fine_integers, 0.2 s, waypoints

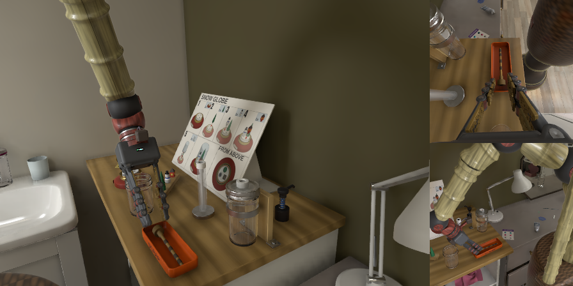R 329 343 54, 5 -56 -83, -99 -11 1, 31. Camera 213 -225 382, 42 87 -28, 90 -44 -3
32860,34284,5366,19949,-17804,6001,3051

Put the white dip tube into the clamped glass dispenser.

32863,34282,5683,19948,-17804,6002,3048
